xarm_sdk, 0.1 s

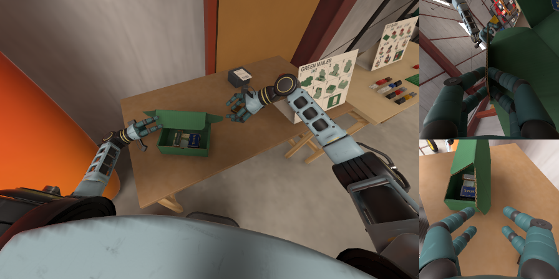R 555 -5 199, 5 73 -68, 98 11 19, 43, tips 18 -30 131, 19 30 131, -19 30 131, -19 -30 131. L 456 287 184, 39 -87 31, 71 7 -70, 0, tips 19 4 130, 19 -10 132, -19 -7 131, -19 7 132. Base. Head 10 57. Camera 122 13 634, 53 9 -84, 17 -98 0
right.set_servo_cartesian([554.7, -5.0, 198.8, 164.6, -44.8, 107.5])
right.set_gripper_position(328)
right.move_thumb(18.3, -29.8, 131.2)
right.move_index(18.6, 29.5, 131.1)
right.move_middle(-18.6, 29.6, 131.1)
right.move_ring(-18.6, -29.7, 131.2)
left.set_servo_cartesian([456.2, 287.1, 184.4, -66.4, 40.1, -139.9])
left.set_gripper_position(0)
left.move_thumb(18.6, 3.6, 130.0)
left.move_index(18.6, -9.8, 132.3)
left.move_middle(-18.6, -6.9, 130.6)
left.move_ring(-18.6, 6.7, 131.6)
base.move(0.0, 0.0, 0.0)
head.move(10.0, 57.0)

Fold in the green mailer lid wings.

right.set_servo_cartesian([554.7, -5.1, 198.7, 164.6, -44.8, 107.5])
right.set_gripper_position(332)
right.move_thumb(18.3, -30.0, 131.2)
right.move_index(18.6, 29.9, 131.2)
right.move_middle(-18.6, 30.0, 131.2)
right.move_ring(-18.6, -30.1, 131.3)
left.set_servo_cartesian([457.3, 285.6, 185.0, -67.7, 38.8, -140.5])
left.move_thumb(18.6, -6.1, 125.0)
left.move_index(18.6, 13.8, 120.0)
left.move_middle(-18.6, 10.4, 121.3)
left.move_ring(-18.6, -14.6, 119.5)
base.move(-0.1, 0.1, 0.0)
